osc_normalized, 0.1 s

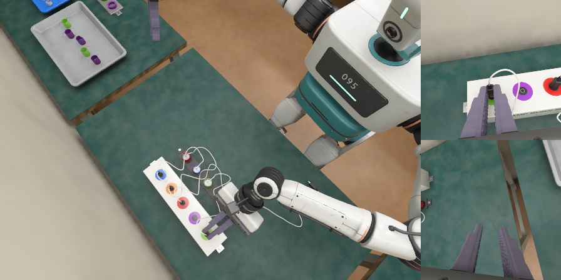R 478 -518 971, 33 30 -89, -21 -90 -38, 30. L 675 112 863, 70 8 -71, 11 -99 0, 11. Base. Camera 639 80 1562, -17 -28 -95, -83 55 -1

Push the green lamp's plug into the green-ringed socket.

[0.000, 0.000, 0.000, 0.000, 0.000, 0.000, 0.54, 0.000, -0.001, -0.017, 0.000, 0.000, 0.000, 1.00, 0.000, 0.000, 0.000]
